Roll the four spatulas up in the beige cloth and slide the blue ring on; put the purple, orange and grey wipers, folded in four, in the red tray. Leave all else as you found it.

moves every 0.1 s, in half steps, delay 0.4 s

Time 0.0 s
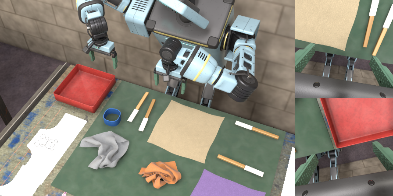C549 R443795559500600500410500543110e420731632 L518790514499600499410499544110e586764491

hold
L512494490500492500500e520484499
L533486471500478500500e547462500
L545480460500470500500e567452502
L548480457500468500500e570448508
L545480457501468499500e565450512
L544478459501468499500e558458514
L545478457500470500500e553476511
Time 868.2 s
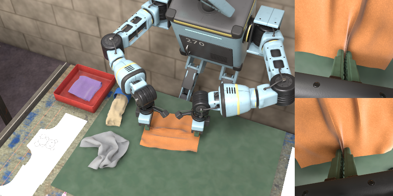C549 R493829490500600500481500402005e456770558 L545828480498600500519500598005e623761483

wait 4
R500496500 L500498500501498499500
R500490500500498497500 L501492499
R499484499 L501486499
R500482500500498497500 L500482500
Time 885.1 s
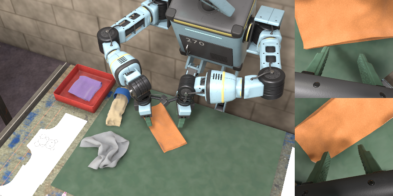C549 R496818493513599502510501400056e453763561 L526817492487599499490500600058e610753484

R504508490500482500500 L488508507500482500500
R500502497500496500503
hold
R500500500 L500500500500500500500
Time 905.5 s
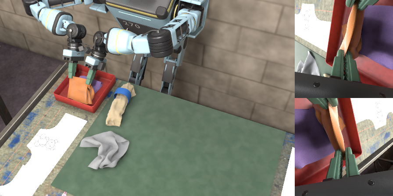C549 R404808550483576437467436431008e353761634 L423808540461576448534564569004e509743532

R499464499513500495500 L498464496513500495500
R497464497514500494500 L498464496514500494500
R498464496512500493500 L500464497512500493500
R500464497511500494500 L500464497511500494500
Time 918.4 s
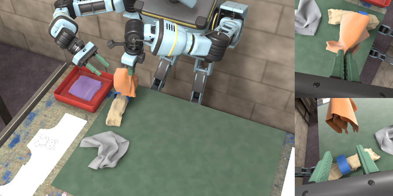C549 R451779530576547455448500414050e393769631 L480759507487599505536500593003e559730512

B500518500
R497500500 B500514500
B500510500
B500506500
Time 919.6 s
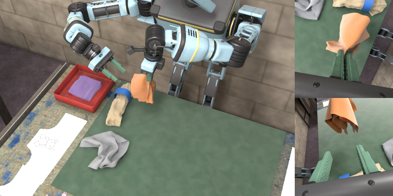C549 R467779522576547455448500414050e411769622 L497759499487599505536500593003e577730503

R510500498501506501500 L509500487500472503500
R513498498501506501500 L509500487500470503500
R511500500501506501500 L508500486499470501500
R510500501499506501500 L508500486499472501500
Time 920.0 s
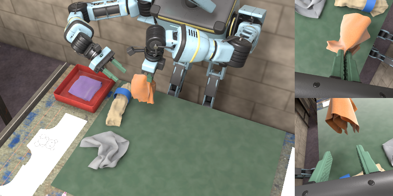C549 R468779522575547454447501415050e411769622 L497759498487599504530500595003e577730503

R510500498499506501500 L509500487500472503500
R513500498501506501500 L509500487501470501500
R513500498501506501500 L511500485500470500500e513490501
R510500498501506501500 L509502484499472501500e516488501
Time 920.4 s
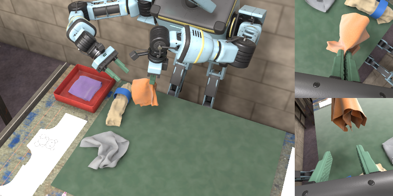C549 R470779522572548451443501418050e411768622 L499759495485599500508501600003e581730502

R508500500501506501500 L509500487499472501500
R511498500501506501500 L508500488499472501500
R511500500501506501500 L508500486500472503500
R511500500501506501500 L511500485500470503500
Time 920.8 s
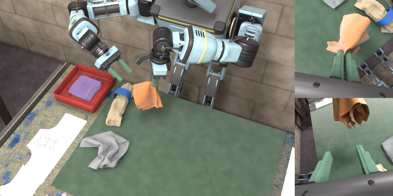C549 R473779521569549447439500421050e411768622 L502759492484599497485501599003e584729501

R511500500500506500500 L511500485499470501500
R511500500500506500500 L509500487499472501500
R510500498501506501500 L509500487500472500500
R510500498501506501500 L509500487500470500500
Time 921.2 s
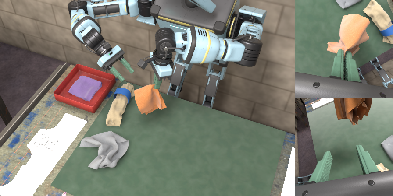C549 R475779521566551445436500423050e411767622 L503759489483598493467501594003e586728501

R511500500501506501500 L511500485499470501500
R511500500501506501500 L511500485499472501500
R511500500501506501500 L509500487500472503500e509490503
R510500498501506501500 L509500487499470501500
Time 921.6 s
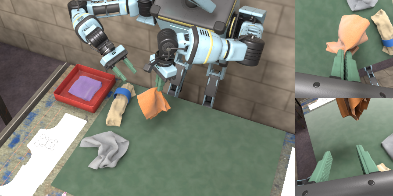C549 R477779521563551442433500426050e411766622 L506760486484598489447501585003e588727501

R510500498 L505500491499470501500
R508500497500504500500 L504500496500472500500
R507500496501504501500 L503498497499472499500
R507500496 L503498497497472500500
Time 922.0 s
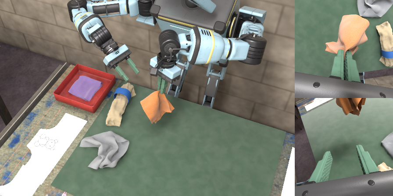C549 R480779521560553440429500430050e411764621 L508759483486598485427500569003e590726501

R508500497500502503500 L504500498497472500500
R507500498500504500500 L506502497500470500500
R506500497500504500500 L504500498500470500500
R507500496501504501500 L503500497500472500500e493490507
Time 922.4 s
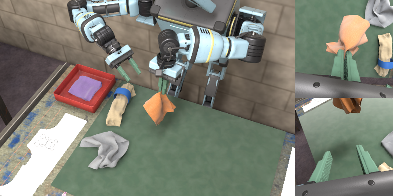C549 R481779520558553438427500432050e411764620 L509759482489598482416500553003e589724502

R507500496501504501500 L503500497499472499500
R507500496e501490493 L504500498497470500500
R508500497501502501500 L504500498497472500500
R508500497501504501500 L504500498500472500500
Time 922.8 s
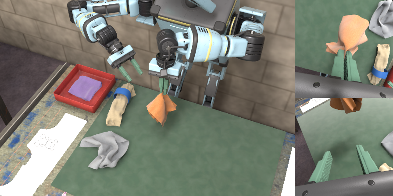C549 R483779519556554437425500434050e411763618 L510759481494598479405500531003e589723503

R506502497 L504500498500470500500
R506500497500504500500 L503498497499472499500
R508500497501504501500 L503498497499472499500
R508500497501504501500 L504500498499470501500
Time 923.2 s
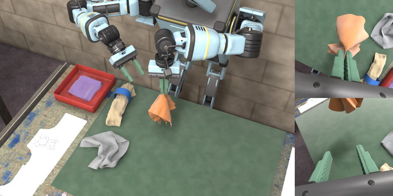C549 R485779518554555436423500436050e411761616 L511760481498597477400501509003e587721504

R507500496 L504500498499472501500
R507500496500502500500 L504500498499472499500e490490510
R507500496501504501500 L503500500499472499500
R506500497501504501500 L503498500499472501500
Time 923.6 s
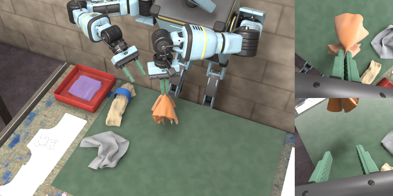C549 R487779518551556435422500438050e412761614 L511759480504597477401501487003e585721505

R508500497 L506500500500470500500
R508500497500502500500 L504500498499472499500
L501500499499484499500
R500500500500502500500
